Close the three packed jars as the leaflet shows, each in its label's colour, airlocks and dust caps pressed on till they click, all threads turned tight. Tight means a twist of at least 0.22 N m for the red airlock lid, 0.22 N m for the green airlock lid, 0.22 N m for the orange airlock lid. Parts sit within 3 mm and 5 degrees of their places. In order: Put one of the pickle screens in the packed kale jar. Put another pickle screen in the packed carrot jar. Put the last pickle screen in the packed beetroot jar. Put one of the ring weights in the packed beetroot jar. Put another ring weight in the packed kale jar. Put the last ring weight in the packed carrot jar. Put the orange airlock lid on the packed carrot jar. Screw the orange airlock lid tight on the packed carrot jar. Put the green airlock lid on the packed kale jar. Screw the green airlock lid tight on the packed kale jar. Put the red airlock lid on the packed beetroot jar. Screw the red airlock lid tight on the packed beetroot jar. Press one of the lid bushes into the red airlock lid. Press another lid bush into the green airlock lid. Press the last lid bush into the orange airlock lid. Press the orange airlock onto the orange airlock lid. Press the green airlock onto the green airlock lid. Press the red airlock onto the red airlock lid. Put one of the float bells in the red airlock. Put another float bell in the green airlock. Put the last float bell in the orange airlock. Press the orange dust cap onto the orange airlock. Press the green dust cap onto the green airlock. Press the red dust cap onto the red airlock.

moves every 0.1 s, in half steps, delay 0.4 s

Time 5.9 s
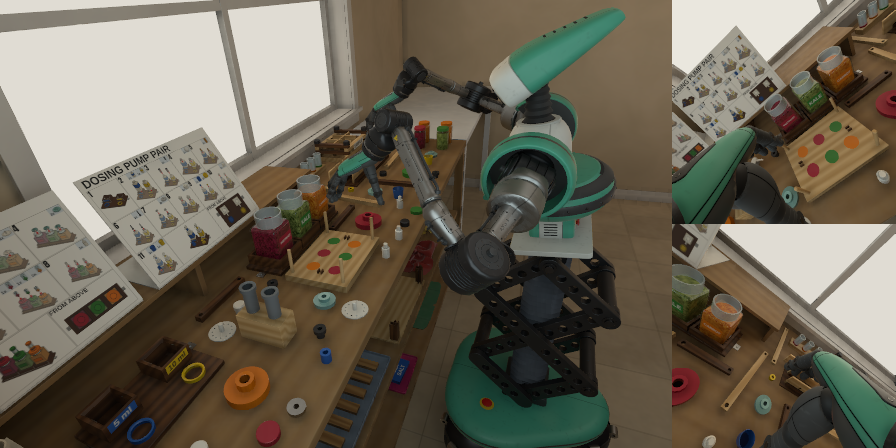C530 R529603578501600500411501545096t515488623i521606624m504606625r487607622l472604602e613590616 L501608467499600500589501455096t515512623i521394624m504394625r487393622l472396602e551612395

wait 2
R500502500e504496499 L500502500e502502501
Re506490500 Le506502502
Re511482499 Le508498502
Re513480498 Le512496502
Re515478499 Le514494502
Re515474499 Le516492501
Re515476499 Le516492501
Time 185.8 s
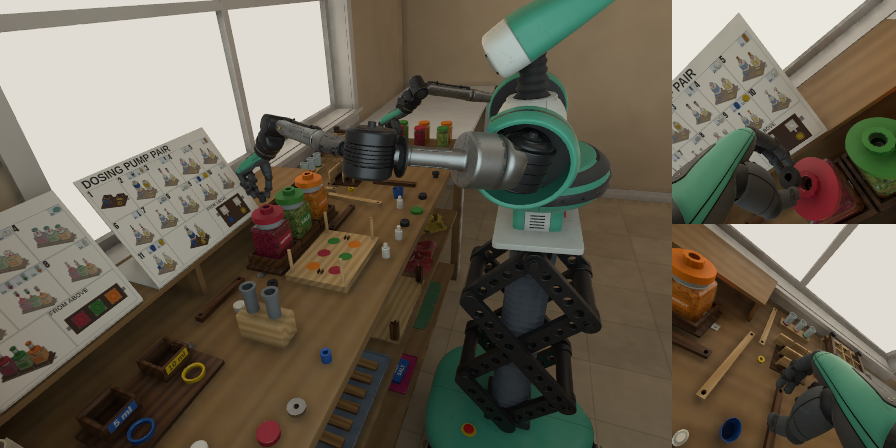C530 R534619594500600499416501554032t516523625i523570626m506570626r490540566l478539560e636591599 L433613499500600500592500461023t515474625i524436626m507436625r490457556l478458551e508564422

L504520501
L502516501
L500516500
L500516500
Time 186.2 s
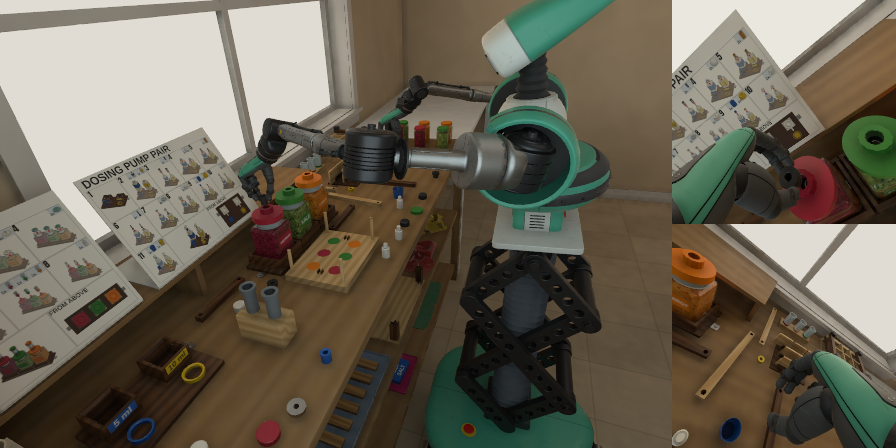C530 R534619594500600499416501554032t516523625i523570626m506570626r490540566l478539560e636591599 L434616500500600502592501461023t515474625i524436626m507436625r490457556l478458551e508565421

L500514500
hold
hold
hold
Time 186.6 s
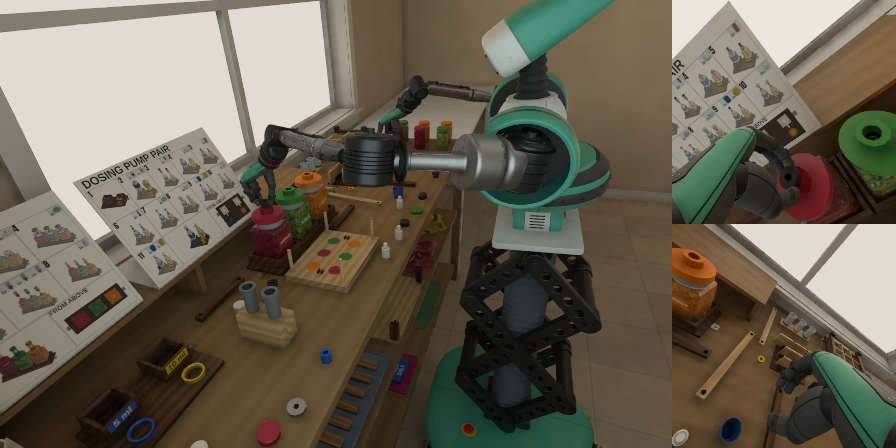C530 R534619594500600499416501554032t516523625i523570626m506570626r490540566l478539560e636591599 L434620500500600502592501461023t515474625i524436626m507436625r490457556l478458551e508567421

L500502500t501493499i499504499m500502499
L498504499t500501500i500501500m500501500
Li500499500m500499500
Lt500501500i500498500m500498501
Lt500501500i500497500m500496501
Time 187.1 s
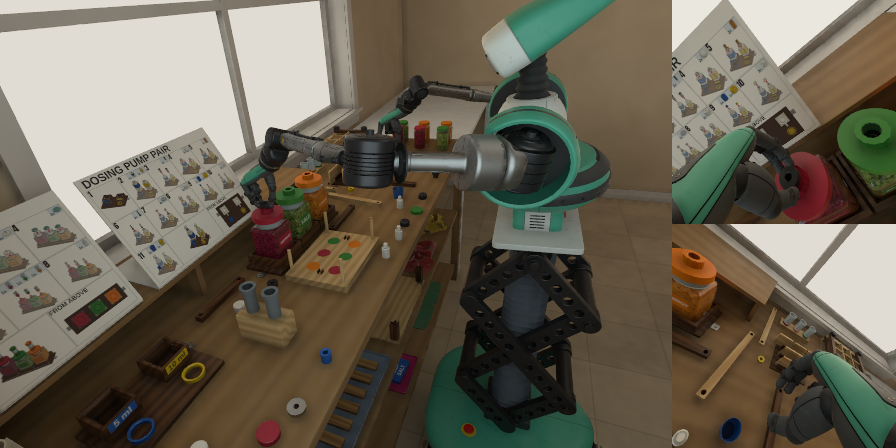C530 R534619594500600499416501554032t516523625i523570626m506570626r490540566l478539560e636591599 L434621500500600502592501461023t515474625i524436626m507436625r490457556l478458551e508568421

Lt500502500i500497500m500495501
Lt500506499i500491499m500488500r500500503l500501503
Lt500505499i499493499m500487500r500501504
Lt500501500i499495500r500502507l501502506
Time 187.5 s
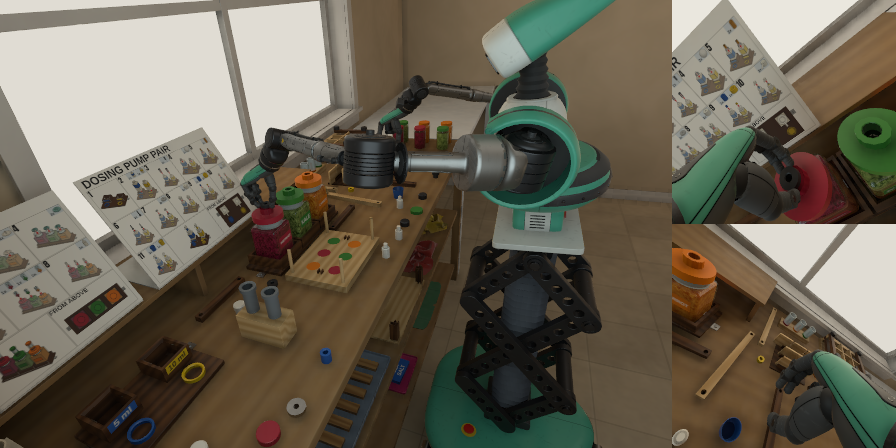C530 R534619594500600499416500554032t516523625i523570626m506570626r490540566l478539560e636591599 L434621500500600502592501461027t515477625i524434626m506436625r490457556l478458551e508568421

L500494500t500499500i500498500m500498500l500501503
L503478499t500504500i500493500m500496500r500500504
L503464490t500506500r500500502l500500502
L505472459r500500502
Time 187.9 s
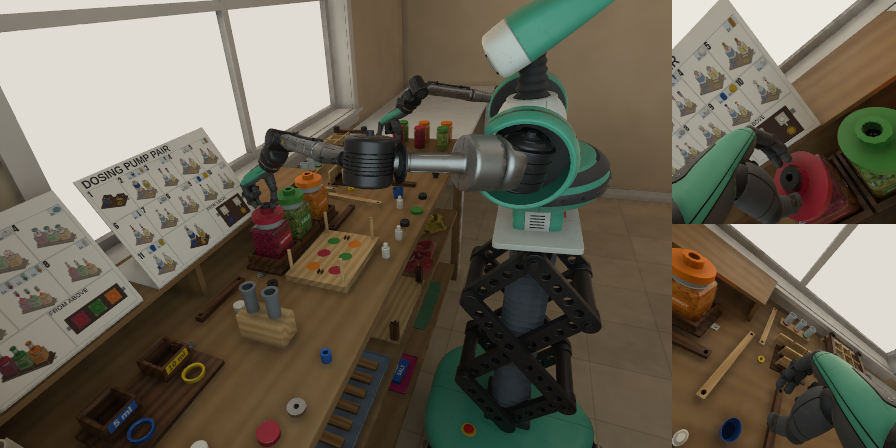C530 R534619594500600499416501554032t516523625i523570626m506570626r490540566l478539560e636591599 L434622500500600502592501461041t515482624i524427625m506425625r490458559l478459553e508568421

Re502500501 L508492425e511492432
L509516402r500500502l500500502e518500411
L510534396499500497500r500501501e522510413
L511550401
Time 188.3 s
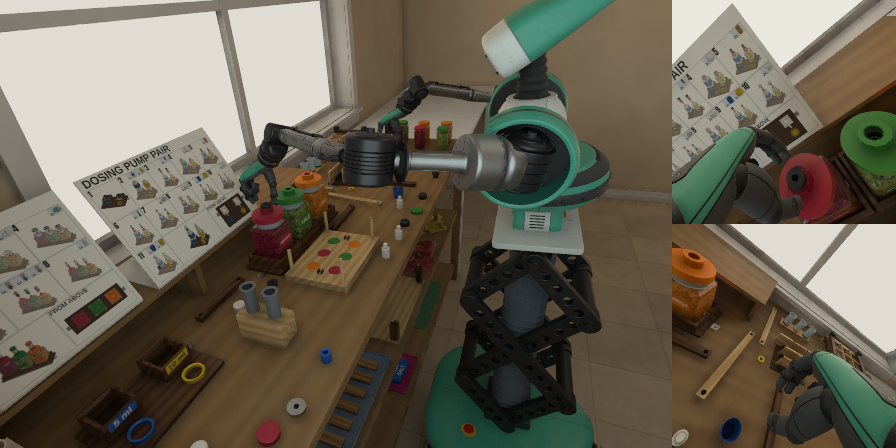C530 R534619594500600499416501554032t516523625i523570626m506570626r490540566l478539560e636591599 L434617499500600502592501461050t515485624i524421625m507421625r490459564l478460557e508567420

L510564411l501500501
L508580429
L507592446
L503596463498502499500e504528487
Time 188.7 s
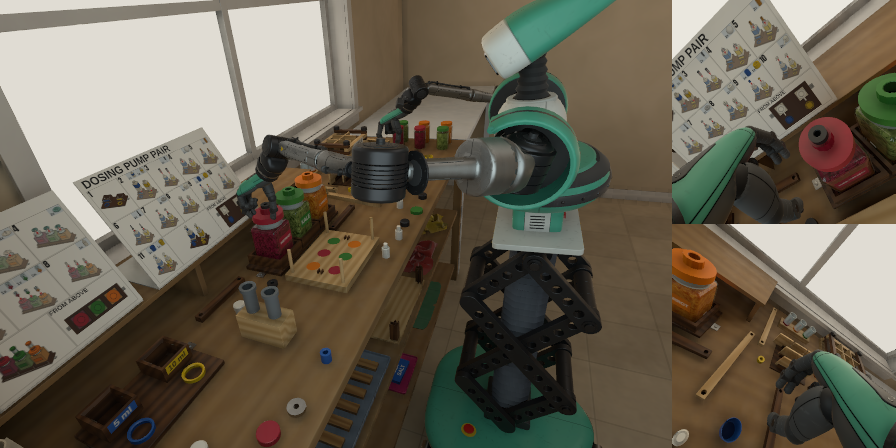C530 R534619594500600499416501554032t516523625i523570626m506570626r490540566l478539560e636591600 L436621478500600501592501461052t515487625i524420625m507420625r490460566l478460559e511567404

L502590480e501520498
L501572490500500500500
L501556496
L500530500
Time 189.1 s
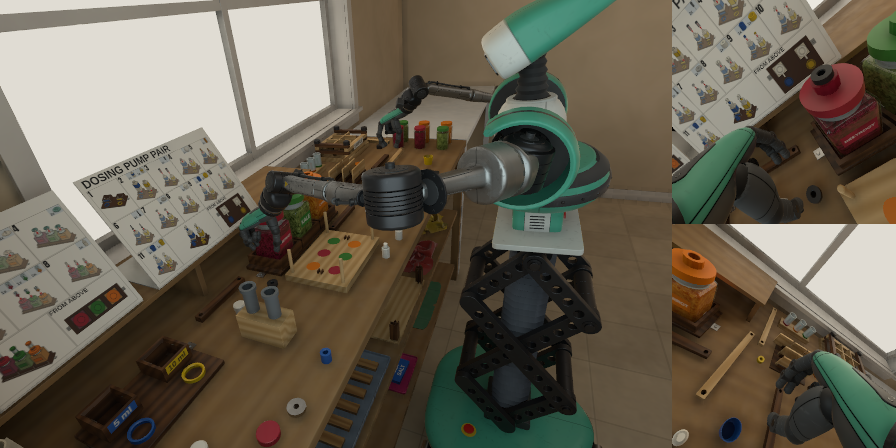C530 R534619594500600499416500554032t516523625i523570626m506570626r490540566l478539560e636591600 L438639464500600501592500461052t515487625i524420625m507420625r490460566l479461560e516574392

hold
hold
hold
hold
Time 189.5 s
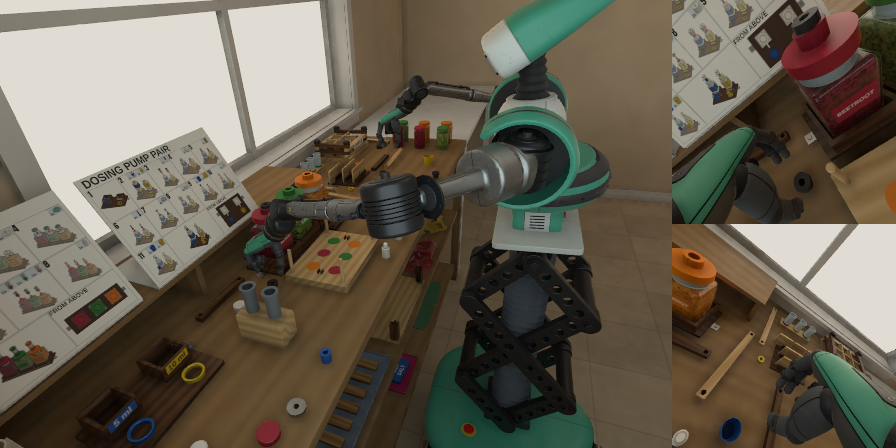C530 R534619594500600499416501554032t516523625i523570626m506570626r490540566l478539560e636591600 L438653462501600500592500461052t515487625i524420625m507420625r490460566l479461560e515578393

L501512498t500497500i500503501m500502501
L501526498t500495500i500505501m500504501
L500536500t500495500i500505500m500505500
L498536499t500495500i500506500m500506500
L499532497t500496500i500507500m500506500
L500524500t500496500i500506500m500505500
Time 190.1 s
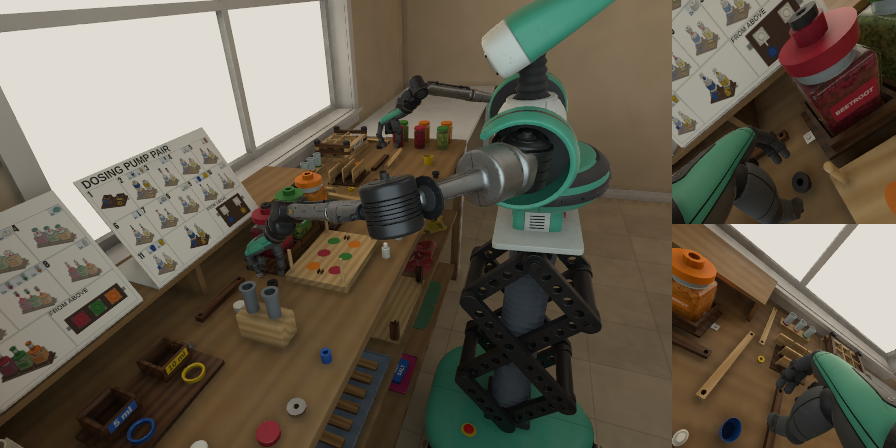C530 R534619594500600499416501554032t516523625i523570626m506570626r490540566l478539560e636591600 L438654462500600500592500461052t515487625i524420625m507420625r490460566l479461560e515579393

Lt500496500i500507500m500506500
L500504500t500495500i500507500m500506500
Lt500495500i500506500m500505500
Lt500495500i500507500m500506500
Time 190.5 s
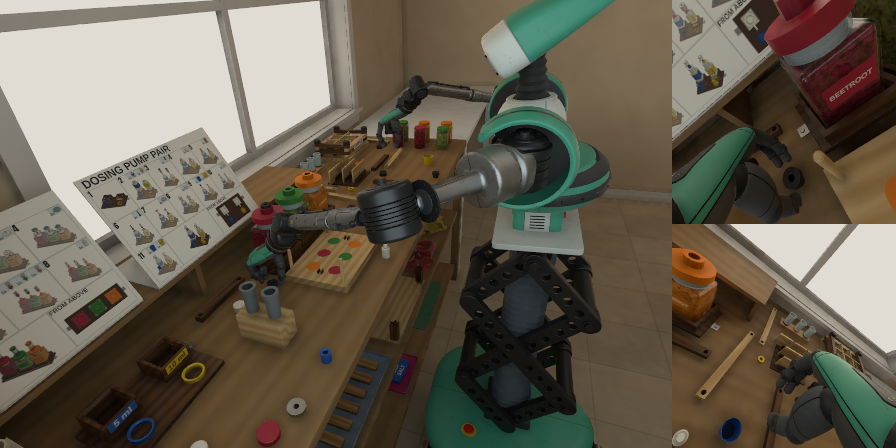C530 R534619594500600499416501554032t516523625i523570626m506570626r490540566l478539560e636591600 L438662462500600500592500460039t515481625i524428626m506427626r490460566l479461560e514582395

Lt500499500i500502500m500506500
Lm500503499
Lt501493499i499504499m500501499l500500499
Lt501487497i499506498m500502498r500500498l500500498
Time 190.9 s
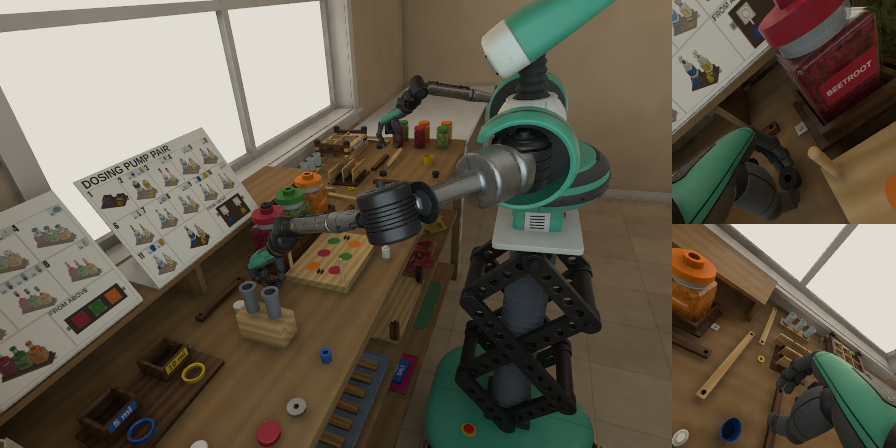C530 R534619594500600499416501554032t516523625i523570626m506570626r490540566l478539560e636591600 L438663462500600500592500461026t515476625i524436626m506434626r490460566l479461560e514582395

L500496500r500500497l500500497
L500480500i499507498m500504499r500500497
L500460500m499505499r500500497l501500498
L500434500i499508498r500500497l501499498
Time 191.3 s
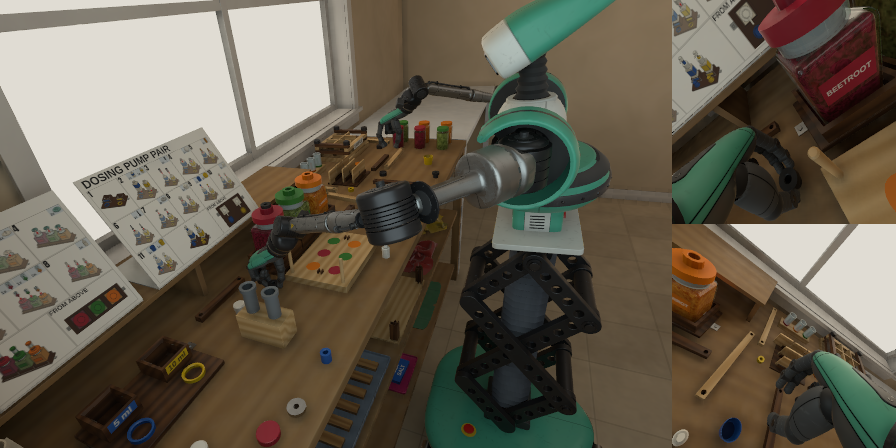C530 R534619594500600499416501554032t516523625i523570626m506570626r490540566l478539560e636591600 L438663462500600500592500461025t515477625i524437626m507437625r490460566l479461560e514582395

L502414501m500505498r500500497l501499498e507466485
L505400504t501488498m500505498r500500497l500500498e509460484
L510394509498500499500t501487497i498508498r500500497l500500498e508464488
L515396518t501486497m500506498l500500498e506464494
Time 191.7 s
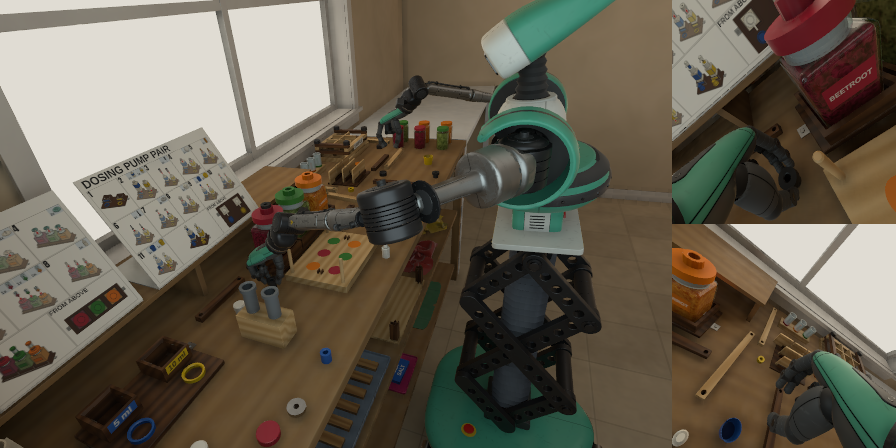C530 R534619594500600499416501554032t516523625i523570626m506570626r490540566l478539560e636591600 L438660462500600500592500461023t515474624i524437626m506436626r490460563l479460557e515581394

L525400527r500499498l500499498
L537412541l500499498
L548424553t502486497
L555444570r499499499l500499499
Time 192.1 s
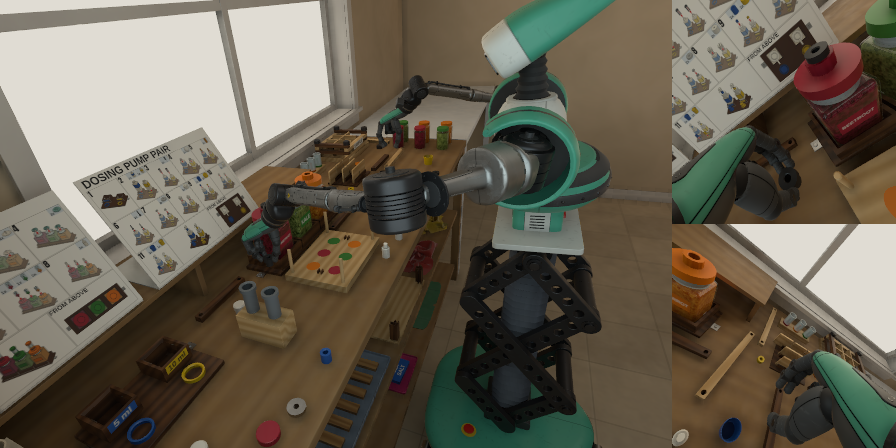C530 R534619594500600499416501554032t516523625i523570626m506570626r490540566l478539560e636591599 L439640463500600500592500461022t515475625i524438626m506437625r490460559l479460554e516574391

L554460580
L539476593e479472558
L522480602r500498499
L504486606
